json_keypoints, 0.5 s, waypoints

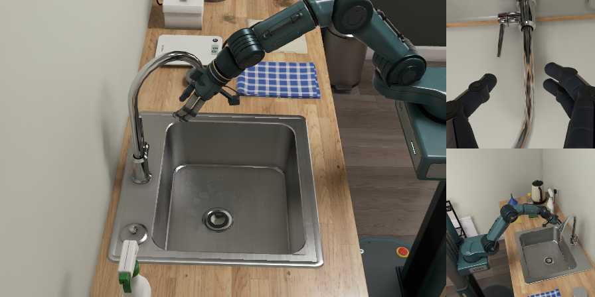R 713 63 1154, 63 -4 -77, 3 100 -2, 48, tips 0 -32 122, 10 31 124, -10 30 124. Camera 608 1094 2031, 0 -71 -70, -100 -2 2
{"arm": {"points": [637.0, 67.5, 1246.9, 711.8, 29.1, 1154.8, 714.0, 97.3, 1153.4], "thumb": [0.0, -32.1, 121.6], "index": [9.7, 30.8, 123.7], "middle": [-9.7, 30.4, 123.6]}}

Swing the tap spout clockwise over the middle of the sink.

{"arm": {"points": [599.7, 43.2, 1331.5, 671.3, 11.1, 1234.8, 660.2, 76.5, 1227.8], "thumb": [0.0, -31.0, 122.7], "index": [9.7, 30.2, 122.8], "middle": [-9.7, 30.6, 124.2]}}
